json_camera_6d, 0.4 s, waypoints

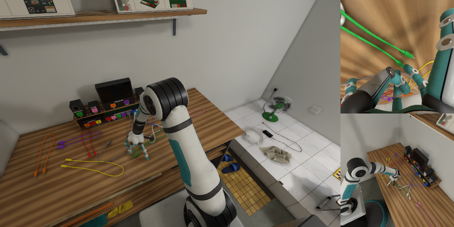R -238 230 862, -28 82 49, -76 12 -63, 35, tips 0 28 100, 111 -36 129, 14 20 147, -14 20 147, -112 -36 129. Base. Camera 783, 0 -73 -68
{"arm": {"position": [-0.238, 0.230, 0.862], "rotation": [0.580, 0.558, -0.593, -0.763, 0.118, -0.635], "gripper": 0.035, "thumb": [0.000, 0.028, 0.100], "index": [0.111, -0.036, 0.129], "middle": [0.014, 0.020, 0.147], "ring": [-0.014, 0.020, 0.147], "little": [-0.112, -0.036, 0.129]}, "base": [0.000, 0.000, 0.000]}

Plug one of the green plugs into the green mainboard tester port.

{"arm": {"position": [-0.238, 0.243, 0.874], "rotation": [0.572, 0.556, -0.604, -0.771, 0.114, -0.626], "gripper": 0.035, "thumb": [0.000, 0.028, 0.100], "index": [0.112, -0.037, 0.130], "middle": [0.014, 0.020, 0.147], "ring": [-0.015, 0.020, 0.147], "little": [-0.112, -0.036, 0.129]}, "base": [0.000, 0.001, 0.000]}
